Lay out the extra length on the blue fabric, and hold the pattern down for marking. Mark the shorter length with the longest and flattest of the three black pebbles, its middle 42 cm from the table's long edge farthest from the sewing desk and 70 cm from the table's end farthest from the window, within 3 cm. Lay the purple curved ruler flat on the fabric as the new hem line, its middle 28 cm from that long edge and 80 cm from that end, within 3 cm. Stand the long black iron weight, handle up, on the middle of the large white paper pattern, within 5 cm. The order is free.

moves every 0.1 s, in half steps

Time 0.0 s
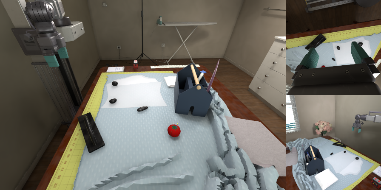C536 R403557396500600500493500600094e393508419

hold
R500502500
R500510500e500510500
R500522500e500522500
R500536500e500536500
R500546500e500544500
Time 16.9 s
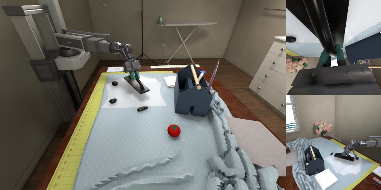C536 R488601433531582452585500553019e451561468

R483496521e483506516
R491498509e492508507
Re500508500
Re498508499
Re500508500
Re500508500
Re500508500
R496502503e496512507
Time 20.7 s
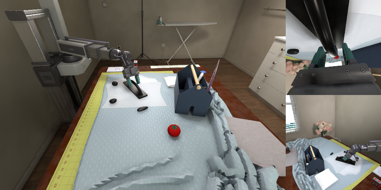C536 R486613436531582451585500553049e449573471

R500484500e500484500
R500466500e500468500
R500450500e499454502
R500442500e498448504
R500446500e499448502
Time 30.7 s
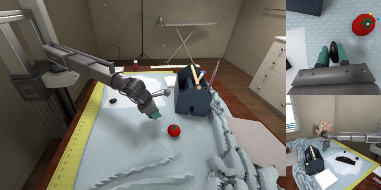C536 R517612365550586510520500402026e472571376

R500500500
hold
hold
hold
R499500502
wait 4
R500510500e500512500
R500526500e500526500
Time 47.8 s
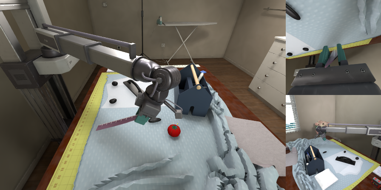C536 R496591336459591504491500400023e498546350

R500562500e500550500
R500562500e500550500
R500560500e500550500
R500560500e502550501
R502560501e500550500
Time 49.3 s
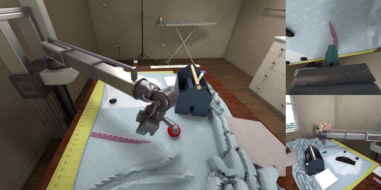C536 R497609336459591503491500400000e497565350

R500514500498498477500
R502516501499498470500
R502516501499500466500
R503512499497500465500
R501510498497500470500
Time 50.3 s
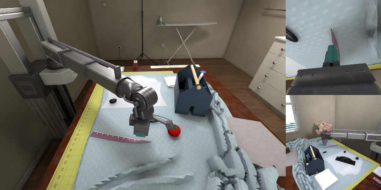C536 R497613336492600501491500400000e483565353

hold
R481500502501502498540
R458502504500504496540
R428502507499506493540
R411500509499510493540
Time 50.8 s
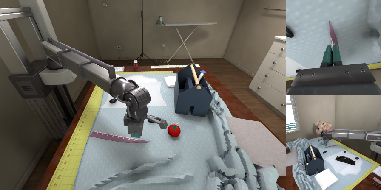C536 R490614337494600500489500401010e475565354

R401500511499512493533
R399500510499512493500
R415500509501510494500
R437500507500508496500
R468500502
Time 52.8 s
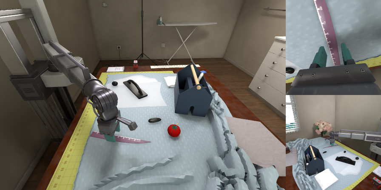C536 R467619339500600500479500402043e451569358

R500538500e500538500
hold
hold
hold
hold
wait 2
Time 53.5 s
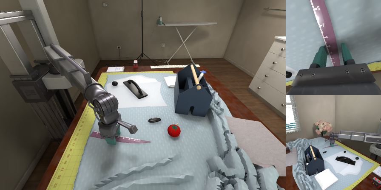C536 R467622339500600500479500402043e451574358

R500502500
hold
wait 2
R502502501500500500497
hold
R500500500
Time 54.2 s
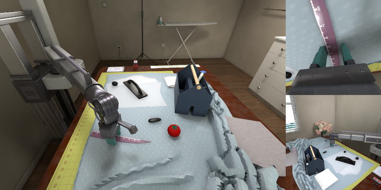C536 R468623339500600500479500402041e451574358

R500500500500500500497
R500500500500500500497
R500500500500500500497
R500500500500500500497
R500500500500500500497
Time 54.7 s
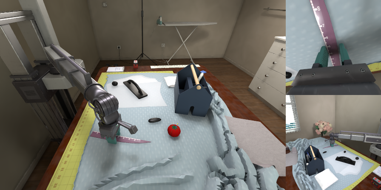C536 R468623339500600500479500402034e451574358

R500500500500500500497
R500500500500500500497
R500500500500500500497
R500500500500500500497
hold
R500500500500500500497
hold
R500500500500500500497
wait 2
R500496500
R500490500
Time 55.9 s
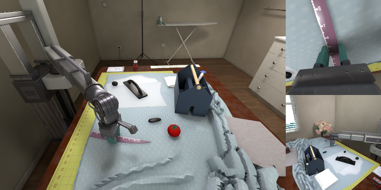C536 R468623339500600500479500402030e451574358

R500486500
R500488500
hold
hold
hold
R504502500500496500500
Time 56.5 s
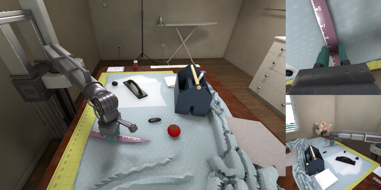C536 R468621339500600500479500402030e451572358

R510500498500490500500
R515500496500482500500
R521500495500478500500
R523500494500476500500
R523500494500476500500
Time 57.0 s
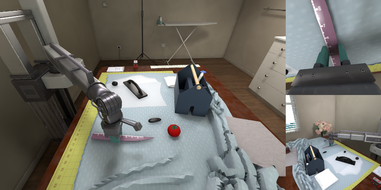C536 R471621338500600500493500400030e455572357

R519500494500480500500
R515500496500484500500
hold
hold
hold
R500502500
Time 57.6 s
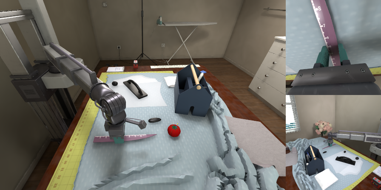C536 R474621338500600500504500400030e458572356

R500506500
R500512500e500512500
R500514500e500514500
R500508500
hold
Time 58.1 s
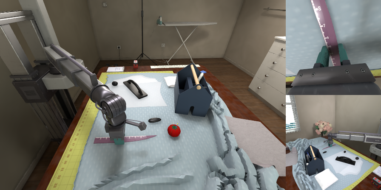C536 R474623338500600500504500400030e458574356

hold
R500500500500498500517
hold
hold
hold
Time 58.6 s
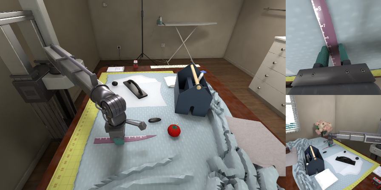C536 R474623338500600500505500400036e458574356

hold
hold
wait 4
R500498500
R500490500e500490500
R500476500e500476500
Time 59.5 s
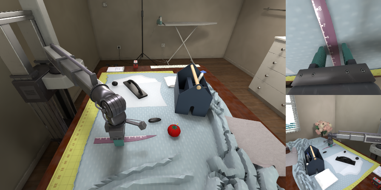C536 R474622338500600500505500400047e458573356

R500460500e500462500
R500446500e500452500
R500436500e500448500
R500436500e500448500
R500436500e500450500
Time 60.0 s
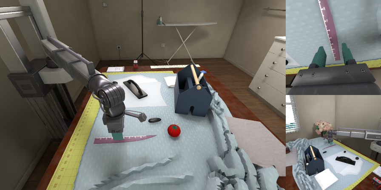C536 R474610338500600500505500400047e458562356

R500438500e500450500
R500436500e500450500
R500436500e500450500
R500436500e500450500
R500438500e500450500
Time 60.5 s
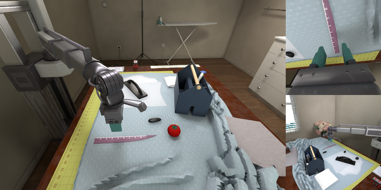C536 R474597338500600500505500400047e458550356

R500436500e500450500
R500438500e500450500
R500444500e500450500
R500456500e500456500
R500472500e500472500
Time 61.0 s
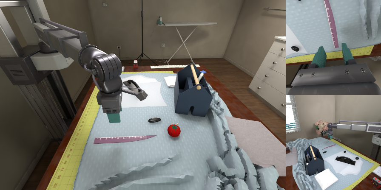C536 R474586338500600500505500400047e458538356

hold
hold
hold
hold
hold
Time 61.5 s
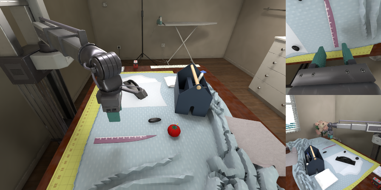C536 R474585338500600500505500400047e458536356

hold
hold
hold
hold
hold
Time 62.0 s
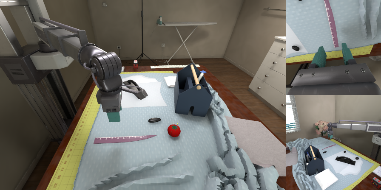C536 R474585338500600500505500400047e458536356

done
